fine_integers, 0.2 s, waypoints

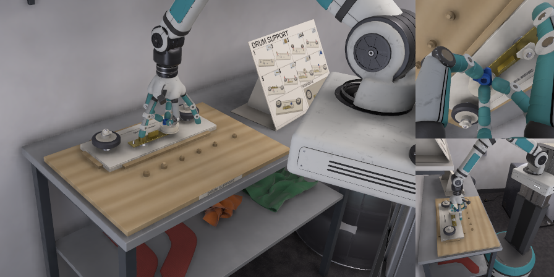R 600 -187 94, -1 0 -100, 83 -56 -1, 19, tips 0 -17 133, 89 -29 145, 11 15 133, -11 14 133, -89 -29 145. Base. Camera 43 900 748, 32 -81 -50, -91 -40 7
60020,-18732,9374,-27687,-14726,92,1917,0,-1696,13256,8940,-2872,14491,1071,1468,13257,-1079,1394,13277,-8913,-2914,14525,0,0,0

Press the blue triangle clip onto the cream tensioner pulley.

61033,-21896,9490,-26846,-16373,40,400,0,-1187,12884,8946,-2882,14484,677,1075,12878,-645,1003,12887,-8877,-2911,14541,3,2,0
